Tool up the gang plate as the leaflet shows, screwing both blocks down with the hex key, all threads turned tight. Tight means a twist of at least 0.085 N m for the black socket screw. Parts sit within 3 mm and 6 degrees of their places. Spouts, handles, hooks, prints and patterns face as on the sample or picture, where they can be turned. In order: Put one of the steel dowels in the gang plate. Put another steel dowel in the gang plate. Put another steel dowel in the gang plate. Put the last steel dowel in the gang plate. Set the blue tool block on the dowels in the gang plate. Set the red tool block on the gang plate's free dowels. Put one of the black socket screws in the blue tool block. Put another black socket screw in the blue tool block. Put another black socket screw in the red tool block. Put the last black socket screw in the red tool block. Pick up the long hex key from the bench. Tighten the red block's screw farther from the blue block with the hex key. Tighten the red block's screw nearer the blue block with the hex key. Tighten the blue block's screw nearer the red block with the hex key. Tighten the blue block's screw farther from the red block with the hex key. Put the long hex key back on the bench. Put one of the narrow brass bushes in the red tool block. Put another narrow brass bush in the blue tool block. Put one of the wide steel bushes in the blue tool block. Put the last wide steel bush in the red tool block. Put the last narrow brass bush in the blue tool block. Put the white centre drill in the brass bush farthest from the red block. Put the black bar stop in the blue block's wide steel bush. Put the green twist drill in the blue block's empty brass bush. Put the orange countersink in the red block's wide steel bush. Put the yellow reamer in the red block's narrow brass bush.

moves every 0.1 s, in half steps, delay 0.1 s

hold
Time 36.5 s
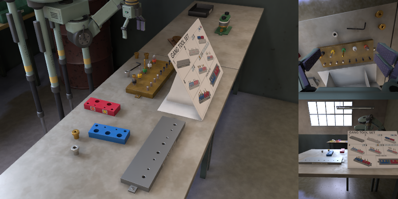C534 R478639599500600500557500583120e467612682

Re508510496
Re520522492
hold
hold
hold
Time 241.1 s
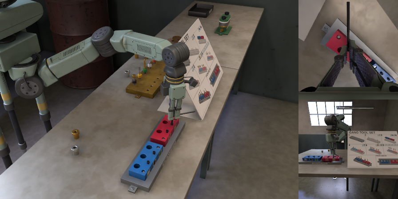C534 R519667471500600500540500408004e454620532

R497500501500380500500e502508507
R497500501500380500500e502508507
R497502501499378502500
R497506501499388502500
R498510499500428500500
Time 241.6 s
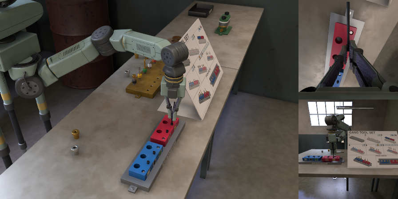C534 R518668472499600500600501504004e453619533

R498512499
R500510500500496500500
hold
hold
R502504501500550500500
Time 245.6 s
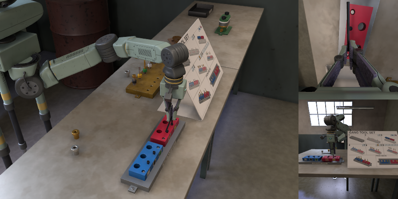C534 R518668470500600500402500521004e457627533

R504500501500378500500
R504500501500378500500
R503500503500380500500
R501498503500380500500
R501500503500380500500
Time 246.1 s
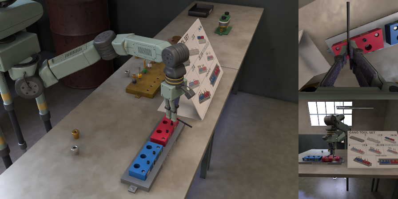C534 R519668471500600500437500423004e455624533

R501500503500380500500
R501500503500380500500
R499500504500380500500
R499500504500380500500
R499498504500382500500e497496503
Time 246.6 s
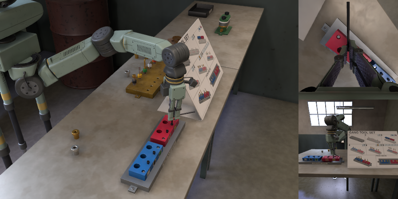C534 R519668471500600500540500408004e454620533

R497500501499380502500e502508505
R497502501499380502500e504512506
R497502501500380500500
R497504501500388500500
R498508499500430500500
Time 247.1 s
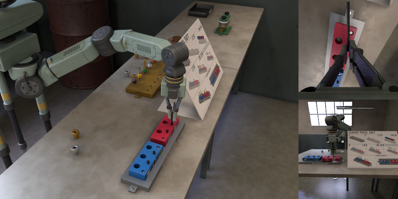C534 R518668472500600500600500504004e453619534

R498512499500474500500
R500510500
hold
hold
R502506501500546500500
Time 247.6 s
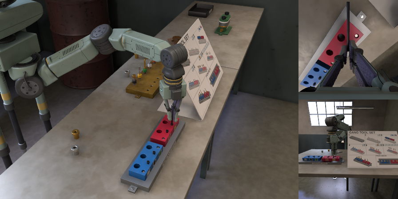C534 R518669472500600499597500525004e453618534

R504506500500592500500
R504506500500614500500
R503506499500614500500
R503506497500614500500
R503506497500614500500
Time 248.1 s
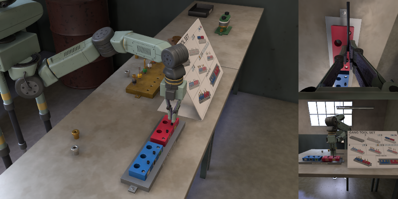C534 R519669472500600500589500455004e454622534

R503506497500614500500
R501506496500616500500
R501506496500614500500
R500506496498614499500
R500506496498616499500
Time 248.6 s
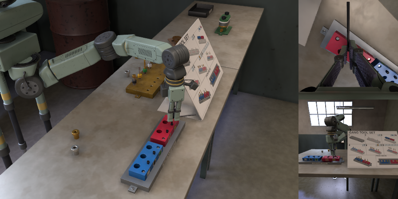C534 R519669471500600500497500400004e456626533

R499506497500614500500
R499506497500616500500
R499506497500616500500
R499506497499614502500
R496506499500614500500
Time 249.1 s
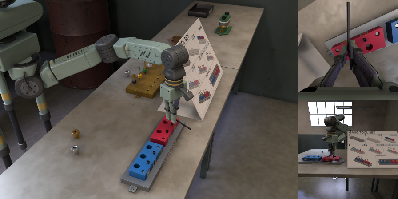C534 R519669470500600500418500443004e457629534

R496506499500616500500
R497506501500614500500
R497506501499616502500
R497506501499616502500
R497506501500614500500
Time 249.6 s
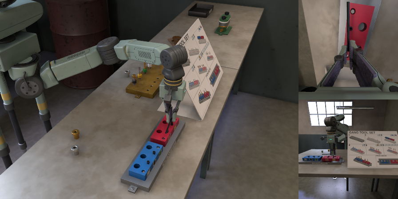C534 R518669470500600499408501540004e458631534

R497506501500614500500
R499506502500616500500e499498504
R499506502500612500500
R499506502500588500500
R501506503500564500500
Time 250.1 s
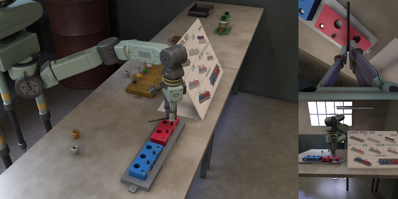C534 R517669471500600499486501599004e458632535

R501506503500554500500
R502506501500548500500
R500506500502532501500
hold
R500506500
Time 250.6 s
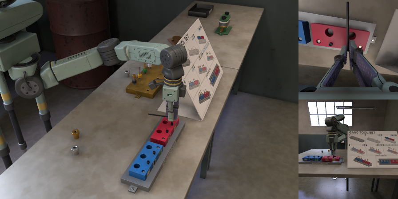C534 R517669471500600500530500596004e458633535

hold
R500506500499504502500
R500506500500516500500
R500506500500528500500
R500506500500522500500
hold
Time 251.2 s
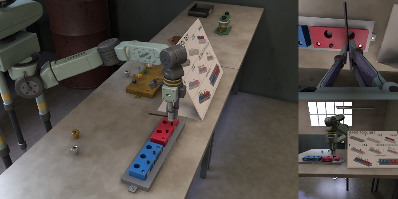C534 R518669471500600500541500591004e458633535

R500506500
R500506500497504501500
hold
R500506500499502502500
R500504500500488500500
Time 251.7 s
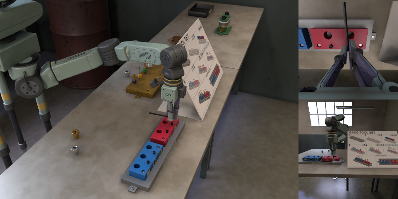C534 R518669471500600500542500591004e458633535

R501498498500476500500
R499486497500480500500
R500474496500486500500
R498474493500454500500
R496484492500416500500
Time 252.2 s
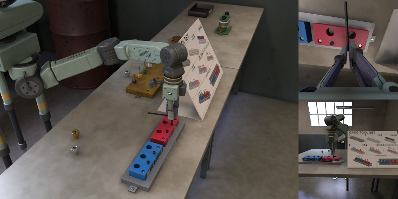C534 R517666471500600500525500597003e458630533

R496494492500396500500
R496496492500390500500
R498496493499386502500
R498496493500388500500
R498498493500388500500
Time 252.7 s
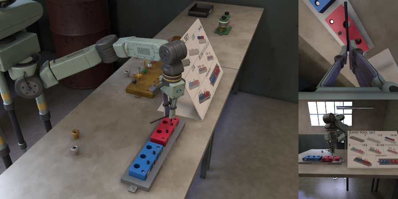C534 R517664469500600500434500575003e457627532

R496498492500390500500
R496498492500390500500
R496500492500388500500
R498500493498388499500e493480497
R498498495498388499500
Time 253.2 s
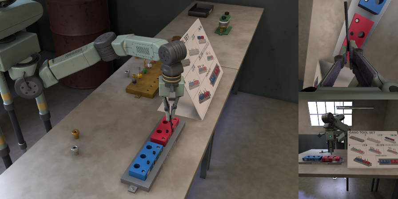C534 R516664467500600500400500494003e456625531

R498498495500386500500
R498500495499388502500
R496500492499390502500
R498498493500390500500
R496500492500388500500
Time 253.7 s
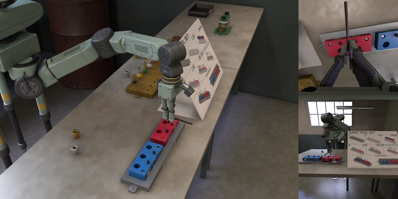C534 R515664465500600499453499412003e454620530

R496500492500386500500e499494497
R498500493500388500500e501502496
R498502493500390500500
R496504492500388500500e501502496
R495504490500394500500
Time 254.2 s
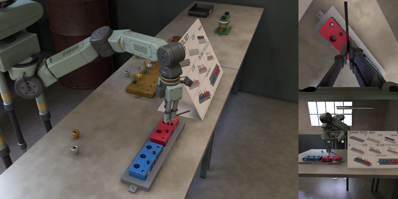C534 R515664463500600500550500414003e453618528

R495512490499424502500e505508498
R496520488499454502500
R498516493500482500500
hold
hold
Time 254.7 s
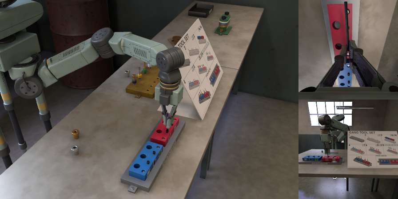C534 R514667461500600500590500457003e454619528

R499502502500506500500
R497504501500510500500
R498506499500508500500
R500506500
R500508500
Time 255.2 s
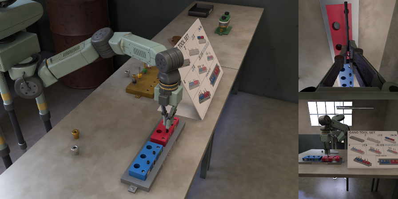C534 R513668461500600500588500452003e454620528

R500510500
hold
hold
hold
R502504501500546500500
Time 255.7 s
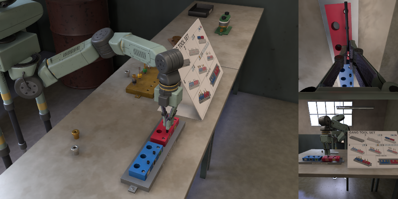C534 R513668461500600499588499452003e454620529

R503504499500594500500
R503504499502614501500
R503504497500618500500
R501504496500614500500
R501504496500618500500
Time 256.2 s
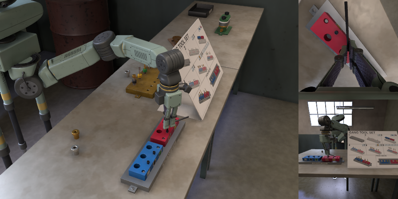C534 R514668460500600500533500406003e456623528

R501504496500618500500
R501504498498618499500
R499504497498618499500
R499504497500616500500
R499504497500616500500
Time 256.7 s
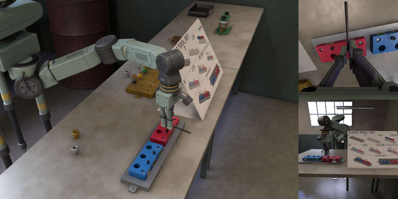C534 R514668460500600499434499425003e457627528

R499504497500616500500
R498504499498618499500
R498504499498616499500
R498504499500616500500
R498504499500618500500
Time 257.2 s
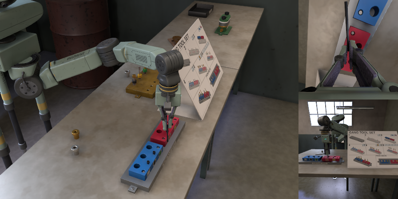C534 R513668459500600499402500520003e458630528

R497504501500616500500
R497504501500614500500
R497504501500614500500e500504504
R499504502500618500500e499496504
R499502502499616502500
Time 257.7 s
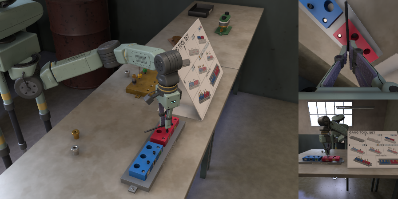C534 R513668460500600500469500595003e459632529

R499500502500608500500
R499494502500566500500
R498486499500512500500
R499486497500452500500
R499494497500406500500
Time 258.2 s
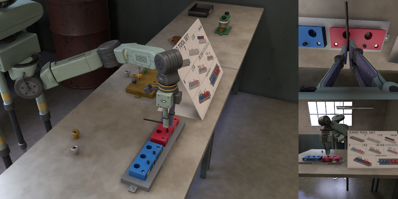C534 R512668460500600500536500593003e459632529

R501502498499386502500
R503502497499380502500
R503500497500380500500
R503500499500380500500
R503500499500382500500
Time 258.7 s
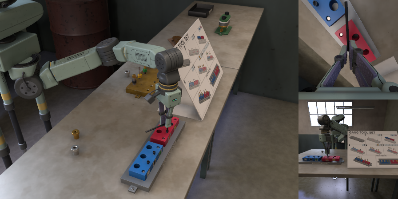C534 R513667459500600500442500582003e458629528

R503500499500380500500e492478499
R503500499500382500500
R504498501500380500500e498494499
R504500501499380502500
R504502501500380500500
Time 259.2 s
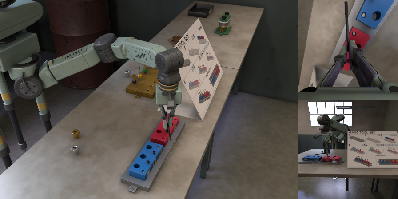C534 R513667459500600500401500487003e457625527

R501500503500380500500
R501498503500380500500
R503498503500380500500
R501500503500380500500
R499500504500380500500
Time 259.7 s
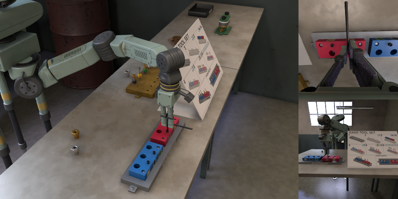C534 R514667460500600500477500403003e455621527

R499500504500380500500
R499500504500382500500e495490502
R497500503500382500500e500504504
R497500503499378502500e502508505
R497500501499380502500
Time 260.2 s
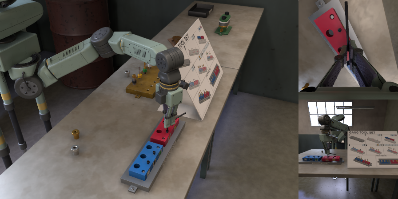C534 R514667461500600500575500434003e454620528

R496502499500378500500
R496504499500388500500
R498510499500428500500
R500512500
R500510500
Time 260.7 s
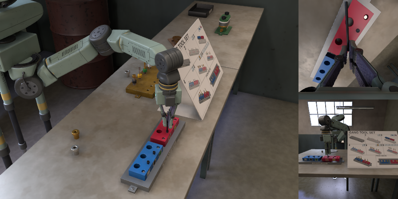C534 R513668461500600500599500514003e453617528

hold
hold
R502504501500548500500
R502504501500598500500
R504504501500618500500
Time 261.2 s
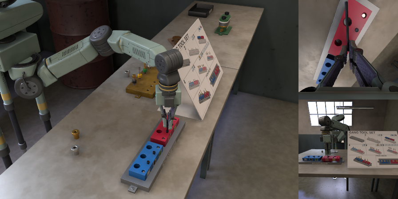C534 R513669461500600499598500481003e454619528

R504504500500620500500
R504506500500624500500
R503506499500624500500
R503506497501622498500
R503506497501622498500
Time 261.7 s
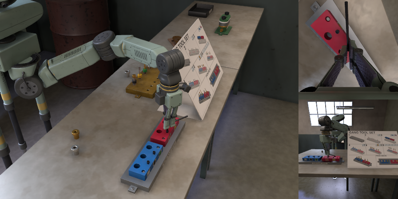C534 R514669460500600500529500404003e456624528

R501506496500622500500
R501506496500622500500
R501504496500624500500
R501506498498624499500
R499506497498622499500
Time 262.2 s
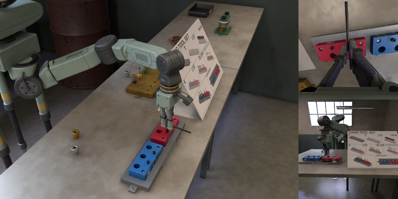C534 R514669460500600500428500431003e458627527

R499506497500622500500
R499506497500624500500
R498506499500624500500
R498506499498622499500
R498506499500624500500
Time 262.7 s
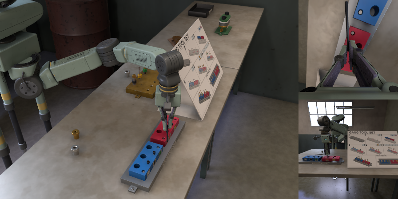C534 R513669459500600500402500522003e458630528

R498506499500622500500
R497506501500622500500
R497506501499622502500
R499506502499622502500e499498504
R499504502500624500500
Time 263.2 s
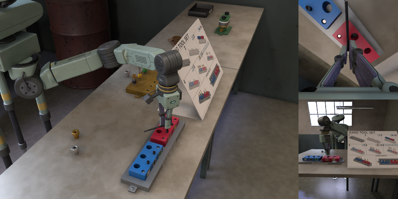C534 R513669460500600500475500597003e459632528

R499500502500614500500
R499494502500572500500
R500488500500516500500
R499486497500452500500
R499494497500406500500
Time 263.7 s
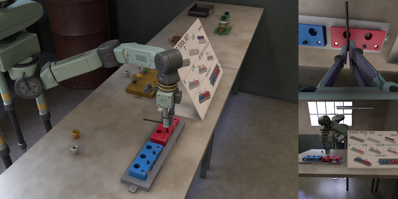C534 R512667460500600500531500595003e459632529

R501502498500384500500
R503502499499382502500
R503500497499382502500
R503500497500380500500
R503500499500382500500
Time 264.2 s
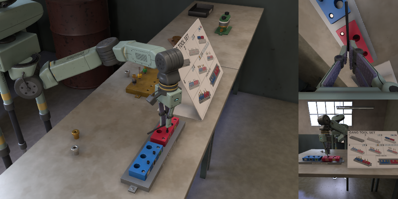C534 R513667459499600500433500575003e458629528

R503500499500378500500
R502500501500380500500
R503498499500380500500
R504500501500382500500
R504500501500378500500
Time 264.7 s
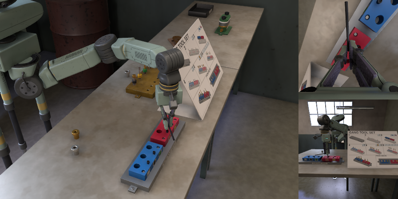C534 R514667459500600500403500475003e457626527

R503500503500380500500
R501498503500378500500
R500500504500382500500
R500500504500382500500
R500500504500380500500
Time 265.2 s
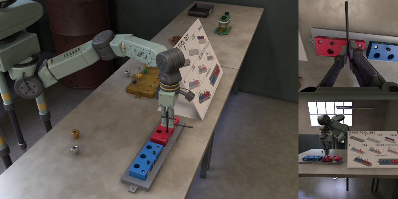C534 R514667460500600500478500402003e455622527

R499500502499380502500
R499500502500378500500e495492502
R497500503500380500500e500502506
R497500503500380500500e504510508
R497500501500380500500
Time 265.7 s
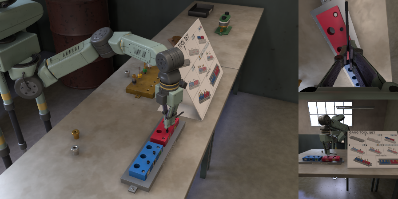C534 R514667461500600500577500436003e454619528

R496502499500382500500
R496504499500388500500
R497510501499428502500
R500512500
R500510500500496500500
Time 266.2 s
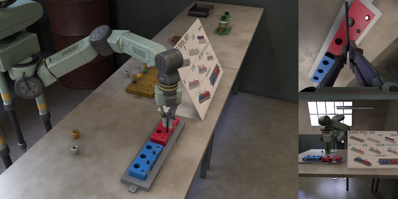C534 R513668461500600499599500516003e453617528

hold
hold
R502506501500548500500
R504506501500598500500
R504506500500620500500
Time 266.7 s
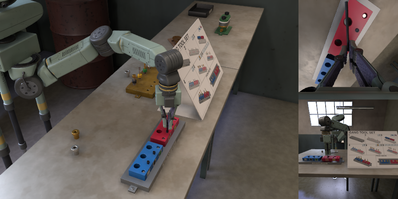C534 R513669461500600499600500494003e453618528

R504506500500622500500
R504506500500622500500
R505506498501624498500
R503506497501624498500
R503506497501622498500
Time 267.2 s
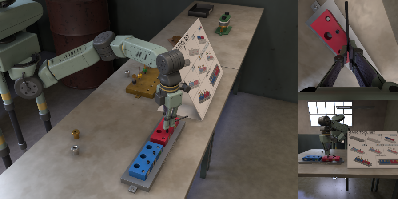C534 R514669460500600500540500408003e456623528

R503506497500622500500
R501506496498624499500
R501506496498622499500
R501506496498622499500
R500506496500622500500
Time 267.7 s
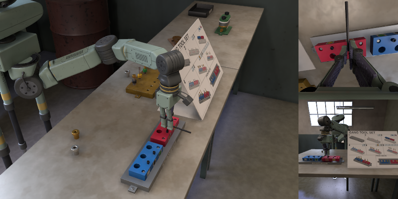C534 R514669460500600500436500423003e457627528

R499506497500622500500
R499506497498622499500
R499506497498624499500
R498506499500624500500
R498506499500622500500
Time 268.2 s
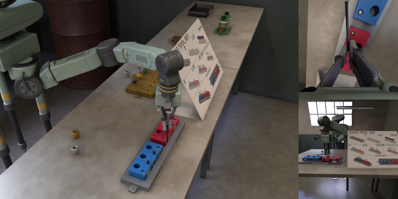C534 R513669459500600500402500522003e458630528

R498506499500622500500
R497506501498622499500
R497506501498624499500e498500510
R499506502500624500500
R499504502502624501500
